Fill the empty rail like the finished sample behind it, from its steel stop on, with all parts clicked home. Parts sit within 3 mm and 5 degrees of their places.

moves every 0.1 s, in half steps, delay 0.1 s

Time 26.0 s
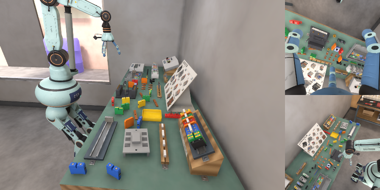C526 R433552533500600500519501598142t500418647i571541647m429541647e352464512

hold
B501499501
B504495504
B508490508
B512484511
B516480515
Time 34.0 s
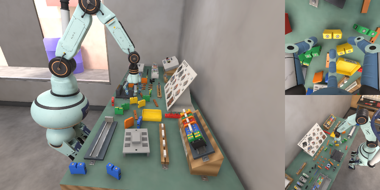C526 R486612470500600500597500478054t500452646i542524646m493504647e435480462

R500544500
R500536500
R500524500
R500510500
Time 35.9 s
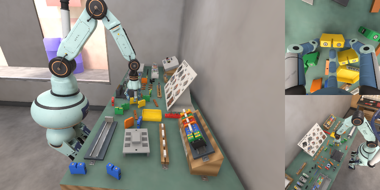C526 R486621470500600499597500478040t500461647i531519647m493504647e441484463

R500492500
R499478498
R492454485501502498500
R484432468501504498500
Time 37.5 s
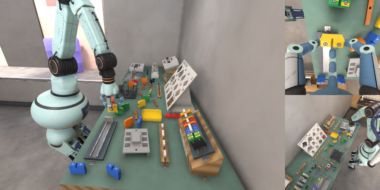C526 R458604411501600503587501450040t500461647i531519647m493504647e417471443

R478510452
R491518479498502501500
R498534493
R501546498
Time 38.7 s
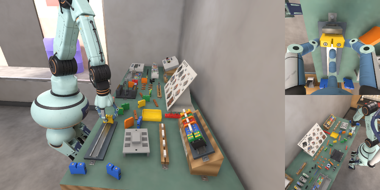C526 R454615403500600505586503449040t500461647i531519647m493504647e425476432

R500512508
R498512506498500501500
R501510504493500502500
R501506504
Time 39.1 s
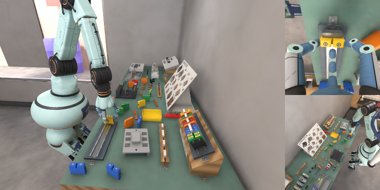C526 R454618405499600503586503449040t500461647i531519647m493504647e427477432

R499502502498500499500t500502499i500498499
Rt500503498i501497499
Rt500504498
Rt500504498
Rt500501500i499498500
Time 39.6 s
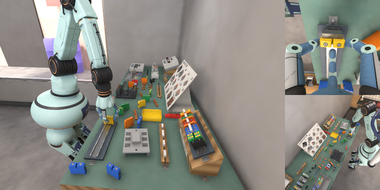C526 R454618405499600502586502449041t500461646i532520647m493504647e427477432

Rt500498501i500500501m499501500
Rt500496501i502501500m497502500
Rt500494501i504502500m495503500
Rt500485500i514507500m477513500
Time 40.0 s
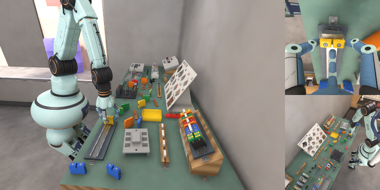C526 R454618405499600502586502449046t500458647i534521647m491506647e427477432

Rt500490500i511505500m469517500
Rt500497500i505501500
Rt500506499i497497499
hold
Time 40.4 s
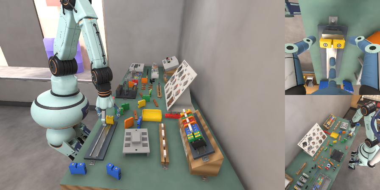C526 R454618405499600502586502449079t500450647i542525647m463521647e427477432

Ri497498500
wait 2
R500498500
R500494500
R502486501499502498500
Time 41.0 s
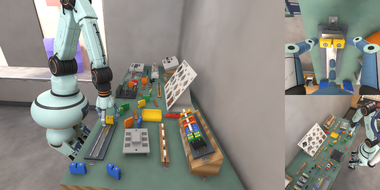C526 R454617405499600502586502449076t500454646i539523647m460523647e426477433

R504478499497502495500
R513474497495504495500
R524474496494506492500
R535482495494506492500
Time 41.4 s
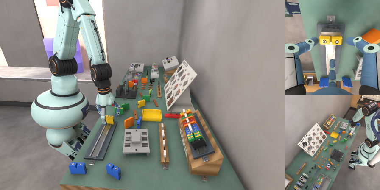C526 R456613405503600500585498447076t500454646i539523647m460523647e422474436

R538492496495504495500
R528504497497502497500
R513512499
R504518499
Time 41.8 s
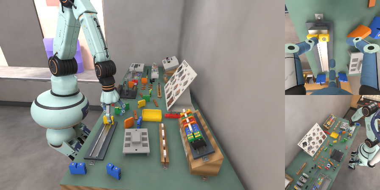C526 R463612404506600496583493445076t500454646i539523647m460523647e424475436

R502526499
R502534499
R502538499t500500503
R504538499
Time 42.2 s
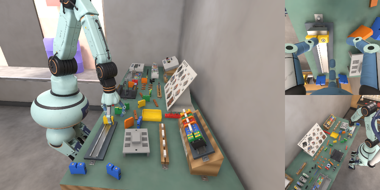C526 R462613404503600498583496445074t500456644i539523647m460523647e426476435

hold
R507536498495498488500t500498505
Rt500497505
Rt500496506
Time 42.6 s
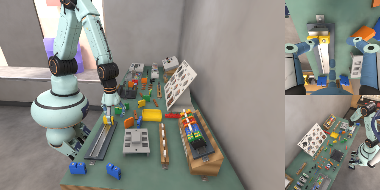C526 R462613404501600499583499444074t500457644i539523647m460523647e427477435

R507532498t500489505i505503500m495503500
R506512500t500485505i507504500m494504500
R506494502t500484503
R506484508493494488500t500484502
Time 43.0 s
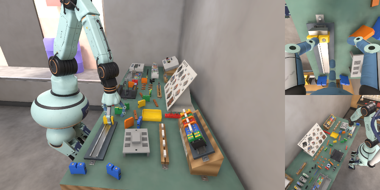C526 R463612403502600499583498444083t500453649i544525647m456525647e425476436

R509480519493492490500t500488499
R526484539493486494500t500502498
R541492559492480498500t500507498
R554496575492474498500t500507498
